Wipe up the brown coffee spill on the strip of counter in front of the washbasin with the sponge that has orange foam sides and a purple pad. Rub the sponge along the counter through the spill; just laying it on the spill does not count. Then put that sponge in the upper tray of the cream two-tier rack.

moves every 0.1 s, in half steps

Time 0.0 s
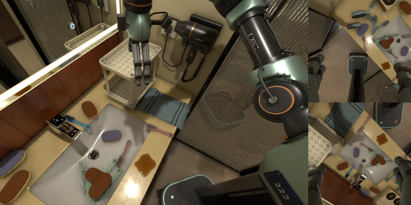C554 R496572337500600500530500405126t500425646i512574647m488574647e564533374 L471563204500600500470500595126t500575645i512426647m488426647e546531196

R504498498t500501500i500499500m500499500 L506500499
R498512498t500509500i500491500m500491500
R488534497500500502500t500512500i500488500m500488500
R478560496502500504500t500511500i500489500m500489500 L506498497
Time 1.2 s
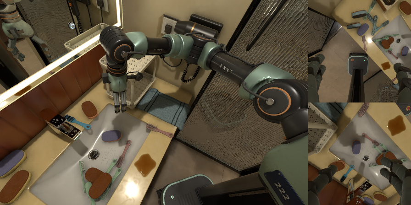C554 R478619335493600499531501405084t500447646i512548647m488548647e551577372 L471563204500600500470500595126t500575645i512426647m488426647e546532196

R476604495501502506500t500514499i500491500m500491500
R480602496501502506500t500503500i500502500m500502500
R480602496501500508500i500503500m500503500
R482602498503500510500t500494500
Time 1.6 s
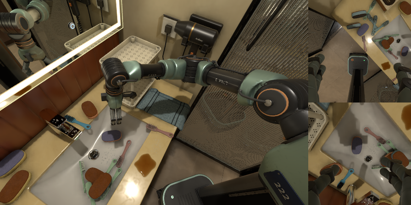C554 R473643335488599499530503405080t500451646i512548647m488548647e552596365 L471563204500600500470500595126t500575645i512426647m488426647e546532196

R484602498501502510500 L508500499
R486602501501502510500
R486604501501500510500
R486604501501500512500
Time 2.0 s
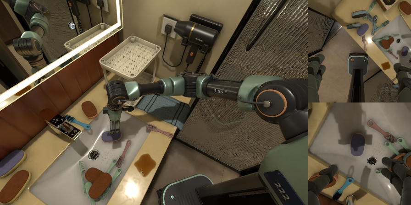C554 R469666335481598500529505405084t500449646i512550647m488550647e556610356 L471563205500600500470500595126t500575645i512426647m488426647e546532196

R486604501503502512500
R488600501503502512500
R490596503503502512500
R494582503503502510500
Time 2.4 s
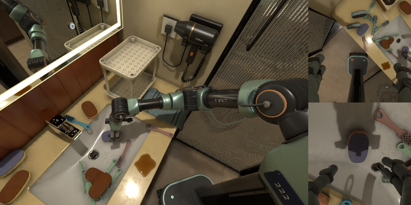C554 R466689336474596502527509404084t500449646i512550647m488550647e559621346 L471563204500600500470500595126t500575645i512426647m488426647e546532196

R496558502501500508500
R498534502
hold
R502498498
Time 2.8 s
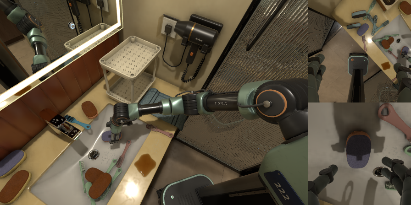C554 R465696336471596502527510404084t500449646i512550647m488550647e560623342 L471563205500600500470500595126t500575645i512426647m488426647e546532196

hold
hold
hold
hold
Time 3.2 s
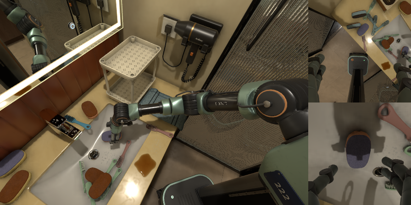C554 R465696336471596502527510404084t500449646i512550647m488550647e560623342 L471563205500600500470500595126t500575645i512426647m488426647e546532196

R504494500
R504492500
hold
R502498498
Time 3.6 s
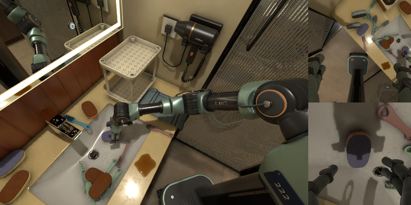C554 R465695336471596502527510404084t500449646i512550647m488550647e560623343 L471563205500600500470500595126t500575645i512426647m488426647e546532196

R502498498
R502500498502500500500
R502516500508498503500
R502532500512496503500
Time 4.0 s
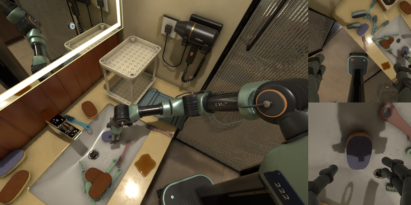C554 R465698336470595505528514405084t500449646i512550647m488550647e560624341 L471563205500600500470500595126t500575645i512426647m488426647e546532196

R500540502510496503500
R498540504508496503500
R498534504
R500526504t500507500i500496500m500496500
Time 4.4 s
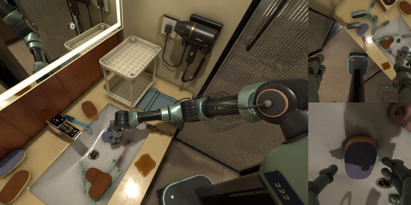C554 R464706337469595509530518406084t500449646i512550647m488550647e559627336 L471564204500600500470500595126t500575645i512426647m488426647e546532196

R500522502t500514500i500489500m500489500
R502518502i500489500m500489500
R502508500t500507500i500489500m500489500
Rt500504500i500488500m500488500
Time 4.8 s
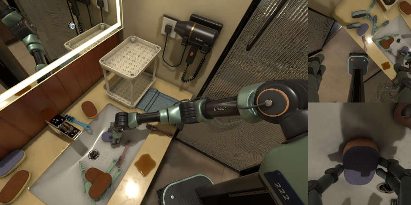C554 R464710338469595509530518406061t500461646i512540647m488538647e557627334 L471563204500600500470500595126t500575645i512426647m488426647e546532196

Rt500511500i500488500m500488500
R502498500i500488500m500488500
Rt500512499i500487499m500488499
Rt500504498i500496499m500496499
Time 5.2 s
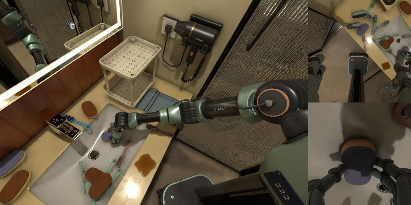C554 R464710338469595509530518406046t500466647i512532648m488528647e557627334 L471563204500600500470500595126t500575645i512426647m488426647e546532196

Rt500510497i500492498m500493498
Rt500515496i500488497m500489497
Rt500517496i500487497m500488497
R502488500e496490498 L506488499e500490500
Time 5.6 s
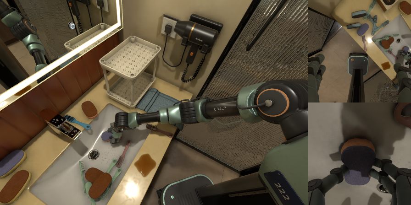C554 R464710338469595509530518406036t500472645i512528646m488524646e557627334 L471563205500600500470500595126t500575645i512426647m488426647e546532196

R502470500t500513497i500489498m500491498e496474498 L508472497e500474500
R502456498m500491498e496462498 L508460497e500462500
R502452498t500511497i500490498e496458498 L508456497e500460500
R502458498t500511497i500490498m500492498e494458495 L506460497e498460500
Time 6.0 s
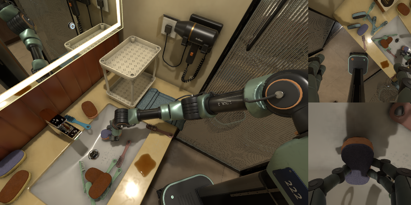C554 R464701338469595509530519406031t500475644i512526646m488521646e557620334 L471554205500600500470500595126t500575645i512426647m488426647e546524196

R502472498t500511497i500490498m500492498e494472495 L506476497e498474500
Ri500490498
Rt500511497m500492498 L506500499
Rt500511497i500490498
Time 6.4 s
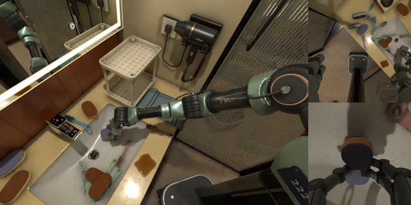C554 R464700338469595509530518406029t500476645i512524646m488519645e557616333 L471553204500600500470500595126t500575645i512426647m488426647e546520196

hold
Rt500511497m500492498
R504492498500498500500t500512497i500490498
R506480499498490498500
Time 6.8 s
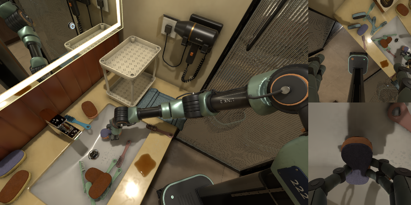C554 R464699338469595508531518407027t500477645i512524646m488519646e557616334 L471552204500600500470500595126t500575645i512426647m488426647e546520196

R511468495496482496500m500492498
R519458490496474496500t500512496i500490497
R530450483497468494500i500489497m500491498
R541448476495466493500
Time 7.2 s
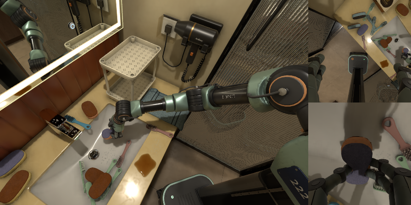C554 R469689335472596499551514415026t500477645i512523646m488518646e561614341 L471553205500600500470500595126t500575645i512426647m488426647e546520196

R547450471493466493500t500512496
R552450467493466491500
R558450464495466491500i500491498
R562454462495466491500t500511497m500493498
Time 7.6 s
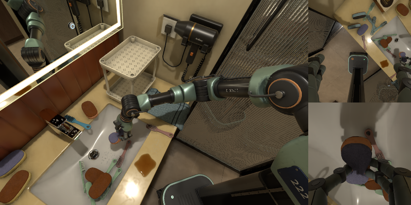C554 R481679327479597489572507431025t500477645i512523646m488517646e568609351 L471553204500600500470500595126t500575645i512426647m488426647e546520196

R563456460493466491500t500510497i500492498m500494498
R567456459493466491500t500509497
R568462461493466491500i500492498m500495498
R568466461493466491500t500508497i500493498
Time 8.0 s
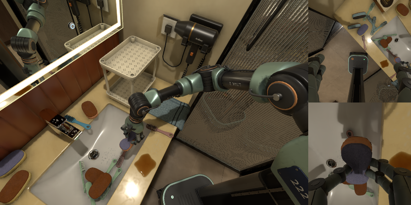C554 R495671318490597480587500452027t500477645i512523647m488518646e573602360 L471553204500600500470500595126t500575645i512426647m488426647e546520196

R570472461493466493500
R572478461493466493500t500510497i500492498m500493498
R574488466492466495500t500513496i500490497m500491497
R576498470490466497500t500514496i500489497
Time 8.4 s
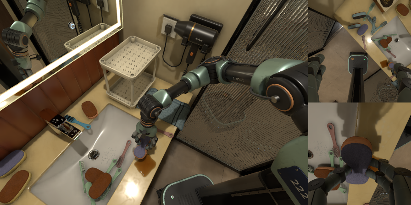C554 R511667310499596474597494476027t500477645i512523647m488518646e577595366 L471553204500600500470500595126t500575645i512426647m488426647e546520196

R577512476490466499500m500491497
R574526486488468501500t500512496
R563534491485472504500t500510497i500491498m500493498
R547532497487478507500t500508497i500493498m500494498
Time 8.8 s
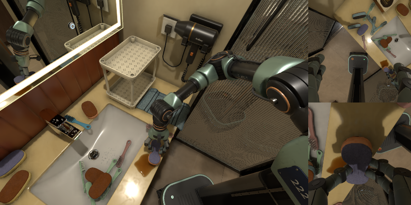C554 R526674307504594465600495499025t500478645i512523647m488518646e583591370 L471553204500600500470500595126t500575645i512426647m488426647e546520196

R532526499491484505500t500507498m500495499
R520518500494490503500t500506499i500494499m500496499
R512514499494494503500t500507498
R510514499496494504500i500493498m500495498
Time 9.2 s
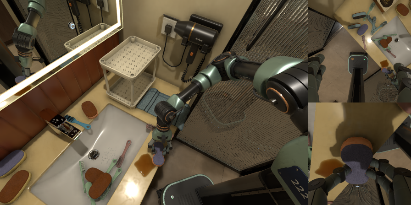C554 R529678307504592460600499507029t500475646i512524647m488519647e587591370 L471553204500600500470500595126t500575645i512426647m488426647e546521196

R508510499498496504500i500493498
R506506501498498502500i500492498
Rt500512497i500491498m500492498
Rt500516495i500488497m500490497
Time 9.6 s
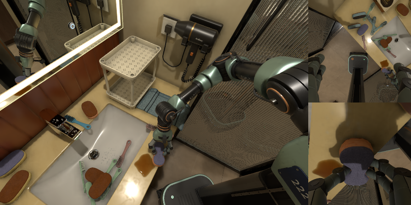C554 R530679307503591459600500509029t500475646i512524647m488519646e588591369 L471553204500600500470500595126t500575645i512426647m488426647e546521196

hold
R499500492
R490500477t500511497i500491498m500493498
R482500458t500509498i500492498m500494498
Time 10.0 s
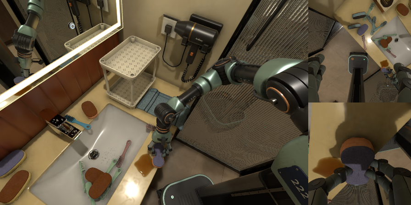C554 R528679304504591459600500509025t500478645i512523647m488518646e589595367 L471553205500600500470500595126t500575645i512426647m488426647e546521196

R474500443t500507498i500494498m500495498
R467498434t500506499m500496499
R465500430i500494499
R465500428t500508498i500492498m500493498
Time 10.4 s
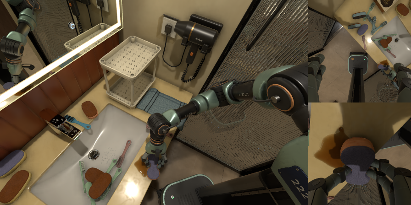C554 R522679290504591459600500509029t500476646i512525647m488520647e590612350 L471553204500600500470500595126t500575645i512426647m488426647e546521196

R465498432t500510497i500490498m500492498
R465500432i500490498
R467500430
R463500436t500509497i500491498
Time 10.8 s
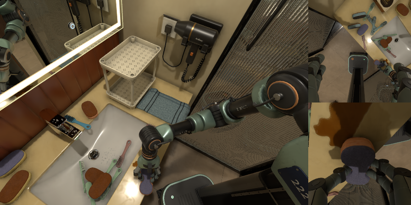C554 R514679276504591459600500509028t500476646i512524647m488520647e587623330 L471553205500600500470500595126t500575645i512426647m488426647e546521196

R453498451m500493498
R446500476i500492498
R445500508
R456500538i500491498
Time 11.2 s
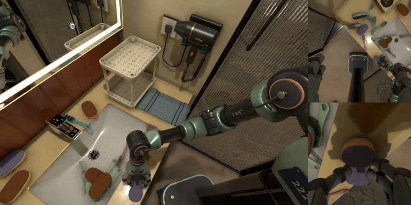C554 R503679273504591459600500509028t500477645i512525647m488520647e577626321 L471553204500600500470500595126t500575645i512426647m488426647e546521196

R482500558t500509497m500492497
R509500567t500510497i500490497m500492498
R527500569t500511497m500491498
R535500570t500512496i500489497m500491497
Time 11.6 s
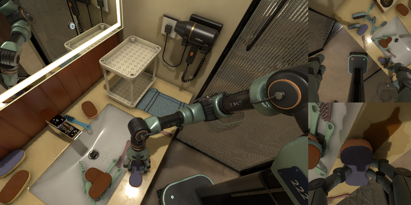C554 R504679287504591459600500509028t500476645i512523647m488519647e577621335 L471553205500600500470500595126t500575645i512426647m488426647e546521196

R537502568
R537502568
R537500568t500511497i500491498m500493498
R539500570i500492498
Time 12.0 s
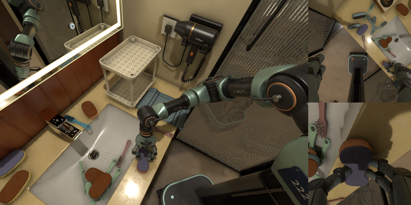C554 R512679301503591459600500509027t500476645i512522647m488518646e581610353 L471553204500600500470500595126t500575645i512426647m488426647e546521196

R539502570
R535502564t500510497
R531500554i500493498m500494498
R524500541
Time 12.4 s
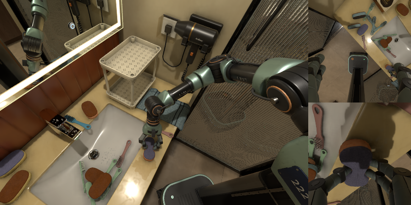C554 R518679314503591459600500509027t500476645i512522647m488518646e582594368 L471553205500600500470500595126t500575645i512426647m488426647e546521196

R514500522t500510497
hold
Ri500492498m500493498
Rt500511497
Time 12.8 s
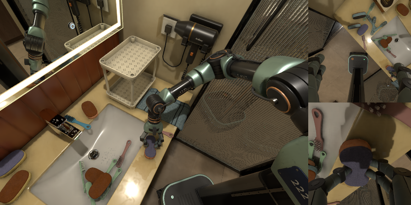C554 R519679315503591459600500509027t500476645i512523647m488519646e582590370 L471553204500600500470500595126t500575645i512426647m488426647e546521196

R502494500500500498500
R498484500503498492500
R492472503507496487500
R481454504510494483500
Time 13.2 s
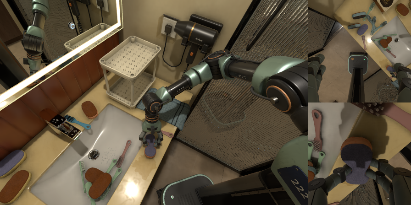C554 R518675316511592462599493511027t500476645i512523647m488519646e579590370 L471553205500600500470500595126t500575645i512426647m488426647e546521196

R469436507510492481500t500510497
R460424516508494483500t500509498i500493498m500494499
R453414523508496485500
R450410531507498489500t500508498m500495499
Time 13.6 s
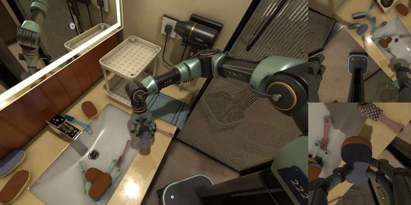C554 R510660319523592468597481514028t500476646i512523647m488519647e568589369 L471553204500600500470500595126t500575645i512426647m488426647e546521196

R452414533507500495500i500494498
R454416535504502498500t500507498m500496499
R456414540t500506498i500495499
R457416542502504500500
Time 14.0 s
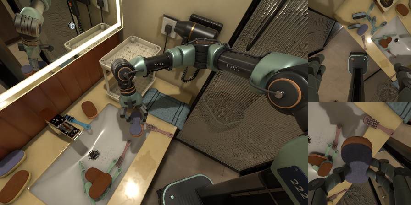C554 R497639329525592471597478512031t500474646i512525647m488520647e559580371 L471552205500600500470500595126t500575645i512426647m488426647e546521196

R457416546504506502500t500508498i500493498m500495498
R461418548502506504500t500511497i500491498m500493498
R462418554501506506500t500513496i500489497m500491497
R464420558499508508500t500514496i500489497
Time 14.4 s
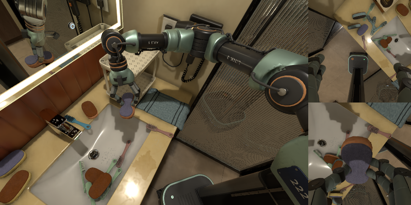C554 R487621340520593471598481507029t500475646i512524647m488519647e554570372 L471553204500600500470500595126t500575645i512426647m488426647e546521196

R467426563499508510500t500512496
R472430571499510510500t500510497i500491498m500494498
R478440578497510510500t500508498i500493498m500495498
R483450589497512510500t500507498m500496498
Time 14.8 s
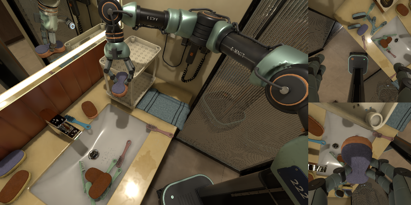C554 R480607357511594467599489500028t500476646i512524647m488519647e553559374 L471552204500600500470500595126t500575645i512426647m488426647e546521196

R488464595497514510500t500506498i500494498
R496476598495514510500m500496499
R504488599495514510500t500509497i500492498m500494498
R513500604497514510500t500513496i500489497m500491497
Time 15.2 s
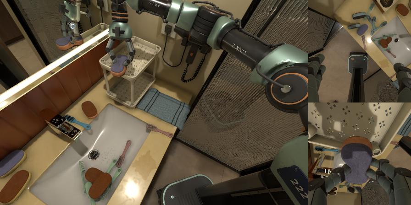C554 R478603379500593463599496489030t500475646i512525647m488520647e553555375 L471552205500600500470500595126t500575645i512426647m488426647e546521196

R520512599497516510500t500516495i500487497m500489497
R523530587497516508500
R525544569498514504500
R519546544500510502500t500510497i500491498m500494498
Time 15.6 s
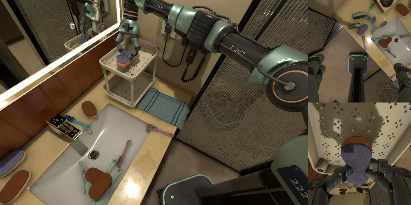C554 R481611398491591460598500478024t500478645i512522647m488517646e551559373 L471552205500600500470500595126t500575645i512426647m488426647e546521196

R512544521500508500500t500507498i500494498m500496498
R507536509500506500500t500505499i500495499m500497499
R506524501500504500500t500504499i500496499m500497499
Rm500497499
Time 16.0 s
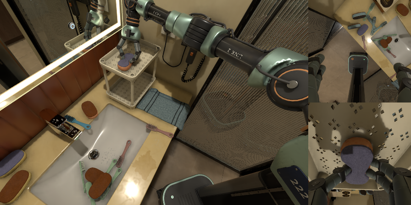C554 R482617400489591460597500474030t500475646i512524647m488519647e549563372 L471553204500600500470500595126t500575645i512426647m488426647e546521196

hold
Rt500509497i500492498m500494498
Rt500513496i500490497m500491497
Rt500512496m500492497
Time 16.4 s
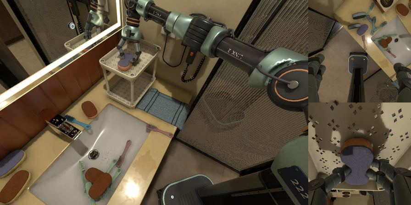C554 R482618401489591460597500474029t500475646i512524647m488519646e549563371 L471553204500600500470500595126t500575645i512426647m488426647e546521196

R504500496t500503499i500499499m500501500
Rt500490500i500510500m500514501
Rt500485500i500515500m500519500
Rt500486499i500513499m500517499
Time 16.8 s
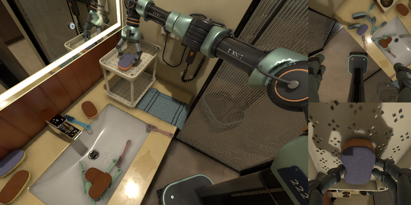C554 R482618401489591460597500474054t500463646i512536647m488534647e549563371 L471553204500600500470500595126t500575645i512426647m488426647e546521196

Rt500490499i500509499m500513498
Rm500505499
Rt500499500i500501500m500501500
R505490492t500495500i500506500m500506500
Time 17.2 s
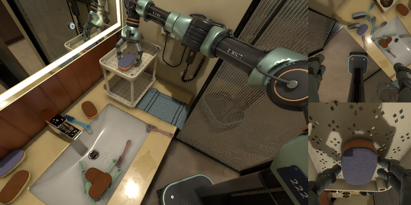C554 R482618401490591460597500474068t500456645i512542646m488541646e549563371 L471553205500600500470500595126t500575645i512426647m488426647e546521196

R503474488502500500500t500493500i500508500m500509500
R497460476m500508500
R489452455500500498500
R480448438
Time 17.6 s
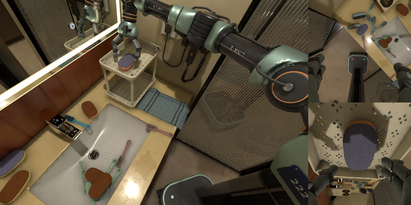C554 R479610394491592461597499474082t500450645i512549646m488549646e552559374 L471552205500600500470500595126t500575645i512426647m488426647e546521196

R478452427500500498500
R476456421
R477458417498500500500
R479458417498500502500
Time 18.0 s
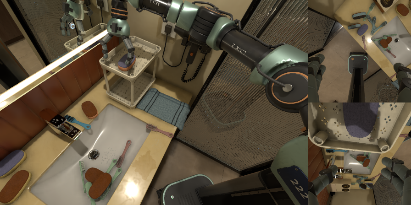C554 R472600376492592461597498474083t500449645i512549646m488550646e553556374 L471553204500600500470500595126t500575645i512426647m488426647e546521196

R482464424498500504500
R487468432
R492474447500500504500
R497484468
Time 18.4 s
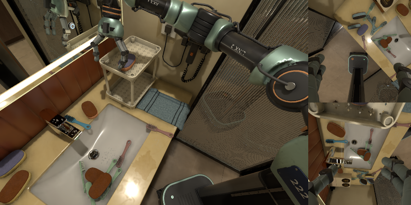C554 R468595363490592461597500474083t500449645i512549646m488550646e552557374 L471553204500600500470500595126t500575645i512426647m488426647e546521196

R504492484
hold
R506498499
hold
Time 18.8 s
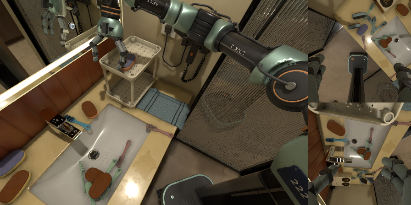C554 R468594363490591461597500474083t500449645i512549646m488550646e551558374 L471552205500600500470500595126t500575645i512426647m488426647e546521196

hold
hold
hold
hold
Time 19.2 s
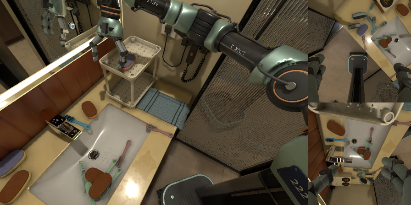C554 R468594362490591461597500474083t500449645i512549646m488550646e551558374 L471552204500600500470500595126t500575645i512426647m488426647e546521196

hold
hold
hold
hold
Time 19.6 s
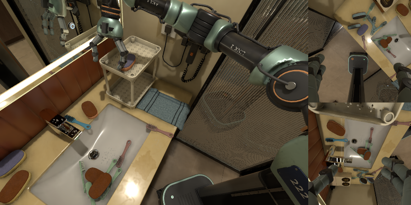C554 R468594363490591461597500474083t500449645i512549646m488550646e551558374 L471552205500600500470500595126t500575645i512426647m488426647e546521196

hold
hold
hold
hold
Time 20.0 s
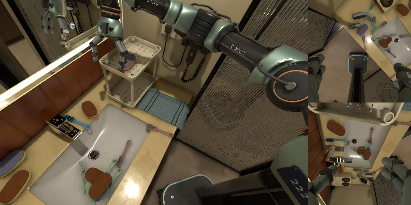C554 R468594363490591461597500474083t500449645i512549646m488550646e551558374 L471553204500600500470500595126t500575645i512426647m488426647e546521196

hold
hold
